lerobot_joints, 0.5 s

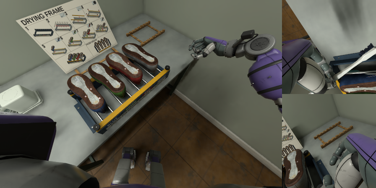R joints 53 50 -27 90 98 -53 20, 544 -182 192, -13 81 -57, 99 12 -5, 13, tips 17 27 107, 17 67 108, 6 44 74, -10 40 66. L joints -55 30 83 115 123 -98 129, 131 433 240, 75 -60 -27, 48 22 85, 0, tips 15 -38 124, 20 -53 125, 3 -52 125, -12 -52 121. Torso joints 467. Base. Head 6 63. Camera 132 7 535, 45 5 -89, 10 -100 0
{"right_j1.pos": 52.9, "right_j2.pos": 49.8, "right_j3.pos": -27.3, "right_j4.pos": 89.8, "right_j5.pos": 98.3, "right_j6.pos": -53.2, "right_j7.pos": 20.1, "right_grip.pos": 13, "right_thumb_x.pos": 17.1, "right_thumb_y.pos": 27.4, "right_thumb_z.pos": 106.6, "right_index_x.pos": 17.4, "right_index_y.pos": 66.6, "right_index_z.pos": 107.9, "right_middle_x.pos": 6.4, "right_middle_y.pos": 43.7, "right_middle_z.pos": 74.3, "right_ring_x.pos": -10.0, "right_ring_y.pos": 40.3, "right_ring_z.pos": 66.1, "left_j1.pos": -55.0, "left_j2.pos": 30.2, "left_j3.pos": 82.6, "left_j4.pos": 115.2, "left_j5.pos": 122.7, "left_j6.pos": -98.0, "left_j7.pos": 128.8, "left_grip.pos": 0, "left_thumb_x.pos": 15.3, "left_thumb_y.pos": -38.1, "left_thumb_z.pos": 123.6, "left_index_x.pos": 20.2, "left_index_y.pos": -52.6, "left_index_z.pos": 125.0, "left_middle_x.pos": 3.2, "left_middle_y.pos": -52.2, "left_middle_z.pos": 124.7, "left_ring_x.pos": -12.2, "left_ring_y.pos": -51.7, "left_ring_z.pos": 120.8, "t1.pos": 467.4, "forward.pos": 0.0, "left.pos": 0.0, "turn_left.pos": 0.0, "pan.pos": 5.7, "tilt.pos": 63.0}

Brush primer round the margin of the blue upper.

{"right_j1.pos": 52.9, "right_j2.pos": 49.8, "right_j3.pos": -27.3, "right_j4.pos": 89.8, "right_j5.pos": 98.3, "right_j6.pos": -53.2, "right_j7.pos": 20.1, "right_grip.pos": 13, "right_thumb_x.pos": 17.1, "right_thumb_y.pos": 27.5, "right_thumb_z.pos": 106.6, "right_index_x.pos": 17.4, "right_index_y.pos": 66.6, "right_index_z.pos": 107.9, "right_middle_x.pos": 6.4, "right_middle_y.pos": 43.8, "right_middle_z.pos": 74.4, "right_ring_x.pos": -10.0, "right_ring_y.pos": 40.3, "right_ring_z.pos": 66.2, "left_j1.pos": -52.8, "left_j2.pos": 32.1, "left_j3.pos": 80.8, "left_j4.pos": 109.4, "left_j5.pos": 119.2, "left_j6.pos": -95.0, "left_j7.pos": 126.5, "left_grip.pos": 0, "left_thumb_x.pos": 19.0, "left_thumb_y.pos": -73.6, "left_thumb_z.pos": 103.8, "left_index_x.pos": 19.3, "left_index_y.pos": -29.0, "left_index_z.pos": 112.2, "left_middle_x.pos": 4.2, "left_middle_y.pos": -44.5, "left_middle_z.pos": 120.8, "left_ring_x.pos": -11.7, "left_ring_y.pos": -48.5, "left_ring_z.pos": 119.5, "t1.pos": 467.4, "forward.pos": -0.1, "left.pos": 0.1, "turn_left.pos": 0.0, "pan.pos": 5.7, "tilt.pos": 62.9}
